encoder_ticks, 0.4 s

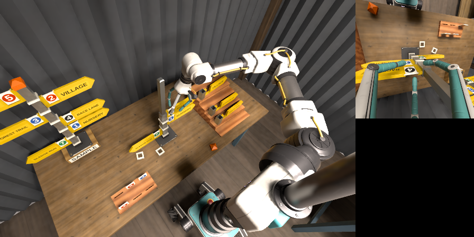R joints 95 44 -94 114 94 -71 8, 558 -71 294, 4 29 -96, 47 84 27, 56, tips 0 -35 199, 30 17 199, -30 17 199. Torso joints 354. Base. Camera 102 274 1104, 41 -34 -84, -60 -80 3
3127,2554,979,3350,3121,1239,2136,56,0,-35,199,30,17,199,-30,17,199,354,0,0,2048

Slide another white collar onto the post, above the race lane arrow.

3104,2489,916,3496,2978,1232,2216,59,0,-36,199,31,17,199,-31,17,199,356,0,0,2048
